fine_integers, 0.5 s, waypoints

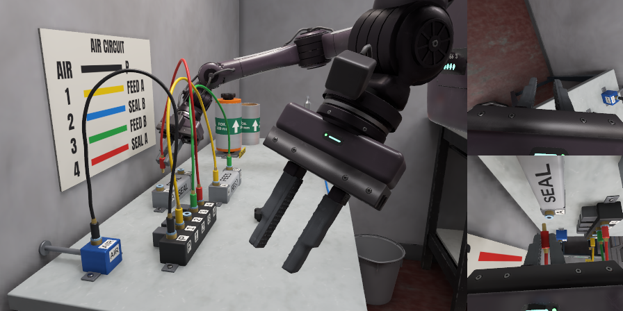R 637 -362 114, 41 64 -65, -89 44 -12, 12. L 468 232 191, 51 13 -85, 69 -65 32, 27. Base. Camera 532 527 356, -7 -96 -26, -100 8 -1
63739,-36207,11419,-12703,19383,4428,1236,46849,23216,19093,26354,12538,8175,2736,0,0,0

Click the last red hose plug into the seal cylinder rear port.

64191,-34228,10040,-11323,18990,6165,0,46854,23220,19090,26343,12543,8166,2736,8,1,5
